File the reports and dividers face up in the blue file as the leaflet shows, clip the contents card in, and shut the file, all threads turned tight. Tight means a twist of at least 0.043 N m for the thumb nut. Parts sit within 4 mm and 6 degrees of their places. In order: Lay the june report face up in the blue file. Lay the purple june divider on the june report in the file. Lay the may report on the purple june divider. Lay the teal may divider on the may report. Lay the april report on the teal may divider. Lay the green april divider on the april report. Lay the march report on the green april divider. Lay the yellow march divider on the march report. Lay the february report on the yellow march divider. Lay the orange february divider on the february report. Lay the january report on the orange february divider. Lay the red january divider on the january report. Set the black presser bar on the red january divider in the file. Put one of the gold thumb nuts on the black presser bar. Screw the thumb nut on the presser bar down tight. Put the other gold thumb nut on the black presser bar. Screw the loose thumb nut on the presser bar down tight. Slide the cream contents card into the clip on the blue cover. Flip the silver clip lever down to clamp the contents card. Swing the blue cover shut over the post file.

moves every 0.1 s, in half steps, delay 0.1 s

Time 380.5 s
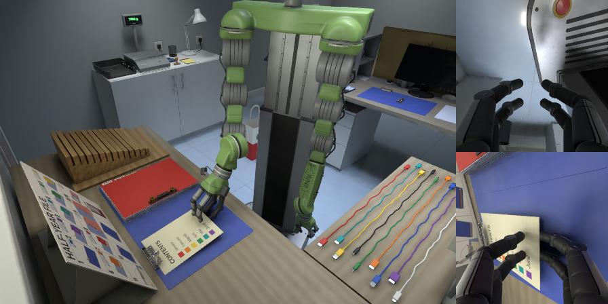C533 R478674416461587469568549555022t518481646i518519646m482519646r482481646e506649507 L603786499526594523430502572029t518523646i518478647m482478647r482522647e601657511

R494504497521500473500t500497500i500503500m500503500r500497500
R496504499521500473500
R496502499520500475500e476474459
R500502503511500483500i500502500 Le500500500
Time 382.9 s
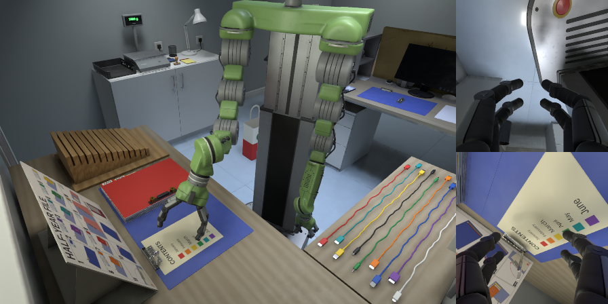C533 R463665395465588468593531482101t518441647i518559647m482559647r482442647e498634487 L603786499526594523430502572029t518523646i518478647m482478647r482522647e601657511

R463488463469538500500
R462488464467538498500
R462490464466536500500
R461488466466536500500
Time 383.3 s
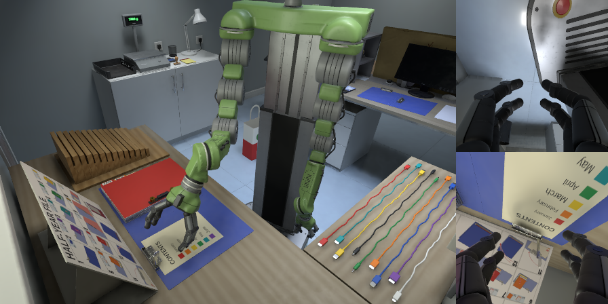C533 R455662386455580460584523450101t518441647i518559647m482559647r482442647e497632485 L603786499526594523430502572029t518523646i518478647m482478647r482522647e601657511

R458488469465534498500
R462490473469528497500
R468490479473524498500
R476492484479518498500
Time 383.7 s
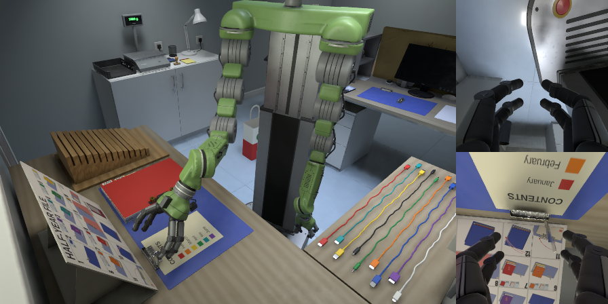C533 R446660379446571455570507428102t518441647i518559647m482559647r482442647e495629482 L603786499526594523430502572029t518523646i518478647m482478647r482522647e601657511

R483494491486512500500
R484496507
R483494520497502500500
R477492531
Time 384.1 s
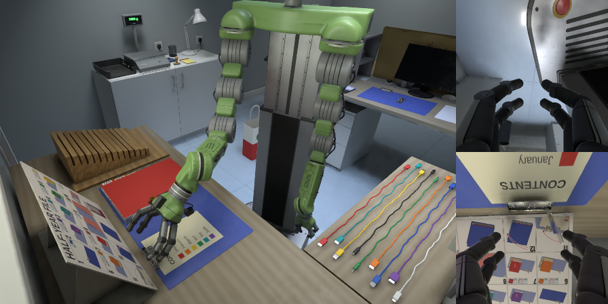C533 R442659378442567453564501423102t518441647i518559647m482559647r482442647e494628481 L603786499526594523430502572029t518523646i518478647m482478647r482522647e601657511

R470492538
R466498542
R466504542i500498500
R467514541i500497500
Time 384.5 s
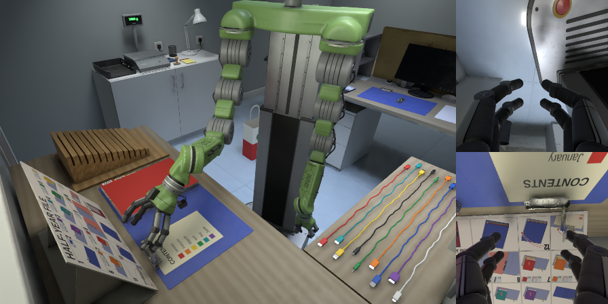C533 R436658385443567453564500423104t518441647i518562646m482559647r482442647e492633487 L603786499526594523430502572029t518523646i518478647m482478647r482522647e601657511

R474520534i500496500
R500520511i500495501
R528518489i500498501
R550520473i500500501
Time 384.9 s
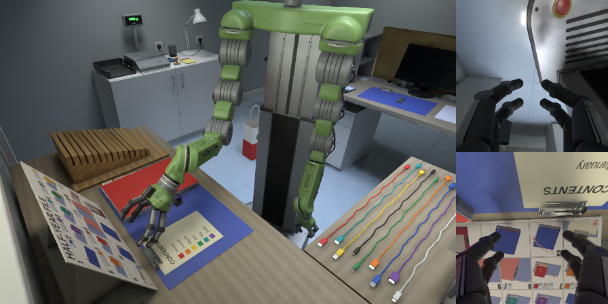C533 R433662390443567453564500423101t518441647i518558646m482559647r482442647e491637491 L603786499526594523430502572029t518523646i518478647m482478647r482522647e601657511

R558524468i500501500
R555522471
R543516478
R523508489
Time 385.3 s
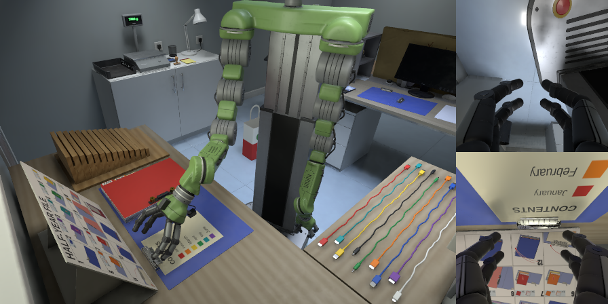C533 R445667383442567453563501423101t518441647i518559647m482559647r482442647e495635488 L603786499526594523430502572029t518523646i518478647m482478647r482522647e601657511

hold
R500498503
hold
R497500500
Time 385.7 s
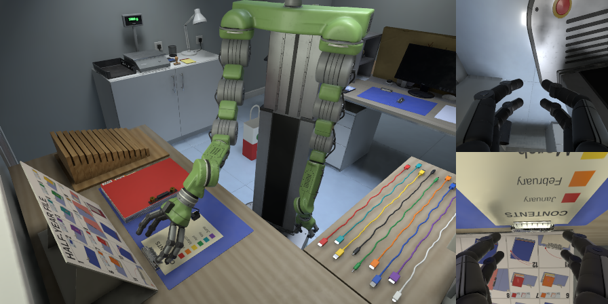C533 R446668382442567453563500423102t518441647i518559647m482559647r482442647e497634487 L603786499526594523430502572029t518523646i518478647m482478647r482522647e601657511

R487512490
R479526481500498500500
R476528481
R482520487
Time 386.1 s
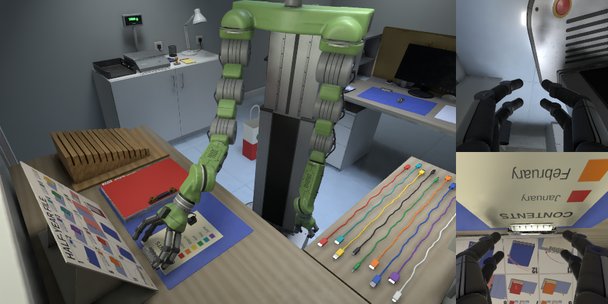C533 R443672379443567453564501423102t518441647i518559647m482559647r482442647e495632485 L603786499526594523430502572029t518523646i518478647m482478647r482522647e601657511

R492508494499500499500
hold
hold
Rt500503500i500498500m500497500r500502500
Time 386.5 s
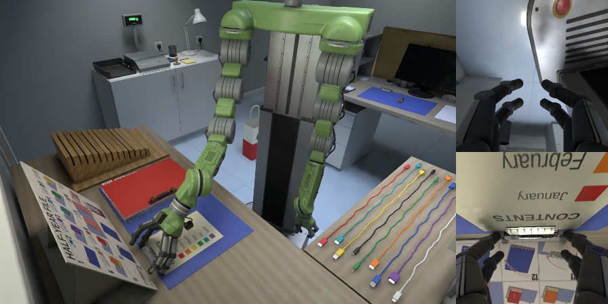C533 R442674377443567453564500423102t518441647i518559647m482559647r482442647e494630483 L603786499526594523430502572029t518523646i518478647m482478647r482522647e601657511

Rt500509500i500492500m500492500r500508500
Rt500512500i500488500m500488500r500512500
Rt500510500i500488500m500488500r500512500
Rt500497500i500499500m500499500r500501500
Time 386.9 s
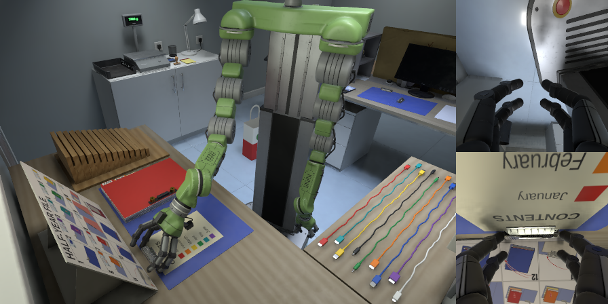C533 R442674377443567452564500423087t518449647i518552647m482550647r482450647e494630483 L603786499526594523430502572029t518523646i518478647m482478647r482522647e601657511

Rt500505501i500487501m500490500r500510500
Rt500515500i500473498m500477498r500523498
Rt500523499i500464496m500467495r500533495
hold
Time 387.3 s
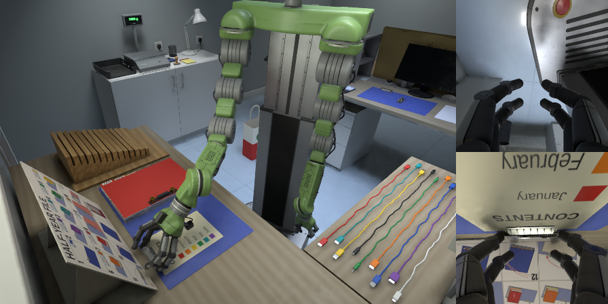C533 R442674377443567452564500423085t518449647i518549647m482535646r482465646e494630483 L603786499526594523430502572029t518523646i518478647m482478647r482522647e601657511

Rt500531495i500459491m500479493r500521493
Rt500525497i500467495m500497499r500503499
Rt500520499i500474497m500508503r500492503
Rt500515499i500478498m500516505r500484505
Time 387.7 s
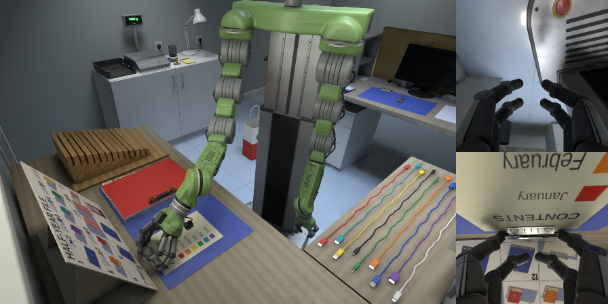C533 R442674377443567452564500423083t518450647i518550647m482513641r482487641e494630483 L603786499526594523430502572029t518523646i518478647m482478647r482522647e601657511

Rt500512500i500481499m500516504r500484504
Rt500510500i500484499m500513502r500487502
R500496503499500499500t500509500i500486500m500510501r500489501
R499490504494500497500t500508500i500487500m500508501r500492501
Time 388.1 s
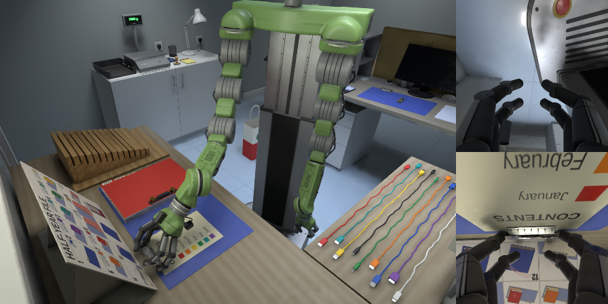C533 R442674377443567452564500423085t518450647i518550647m482531646r482469646e494630483 L603786499526594523430502572029t518523646i518478647m482478647r482522647e601657511

R497480506489500491500i500488500
R496470507483500486500t500511500i500482499m500498500r500502500
R491462511477500483500t500516499i500475498m500490498r500510498
R490456515473500479500t500522498i500468496m500482496r500518496
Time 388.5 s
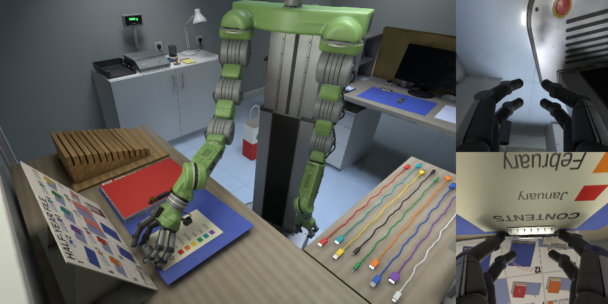C533 R441670378448567446564488424085t518450646i518550647m482535646r482465646e493633486 L603786499526594523430502572029t518523646i518478647m482478647r482522647e601657511

R486452520470500476500
R484452521469500474500t500518499i500473497m500496499r500504499
R481454524470500476500t500514500i500478499m500506502r500494502
R480456525470500476500t500511500i500481499m500511503r500489503
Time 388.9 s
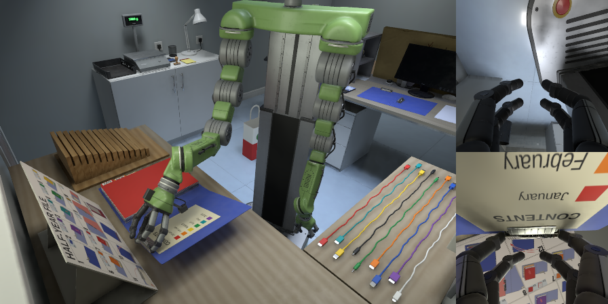C533 R438660382460562432559461429084t518450646i518550646m482521643r482479643e490638494 L603786499526594523430502572029t518523646i518478647m482478647r482522647e601657511

R479460527469500474500t500510500i500484499m500511502r500489502
R477462528469500474500t500509500i500486500m500509501r500491501
R474464531470500476500t500508500i500487500m500507501r500493501
R474466534470500476500
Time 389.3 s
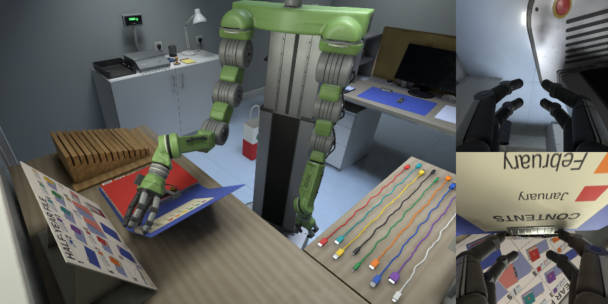C533 R434652387470551420549436441085t518450646i518550646m482533646r482467646e486643502 L603786499526594523430502572029t518523646i518478647m482478647r482522647e601657511

R474470534469500474500t500512500i500482499m500498500r500502500
R473474535469500474500t500516499i500476498m500491498r500509498
R471476537470500476500t500520499i500471497m500485497r500514497
R471480537470500476500t500519499i500473498m500490498r500510498
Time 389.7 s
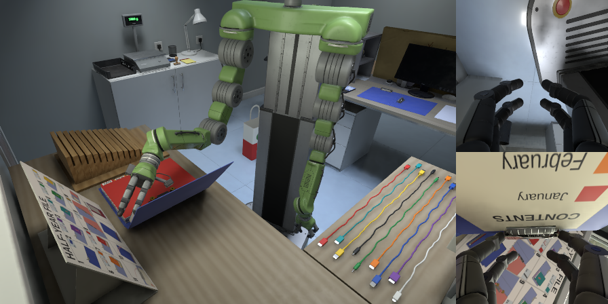C533 R428645394479537410535416458084t518450646i518550646m482531646r482469646e483646510 L603786499526594523430502572029t518523646i518478647m482478647r482522647e601657511

R470484538469500474500t500516500i500478499m500499500r500501500
R470486538469500474500t500513500i500481499m500507501r500494501
R470490538470500476500t500511500i500484500m500510502r500491502
R470494538470500476500t500510500i500486499m500509501r500491501
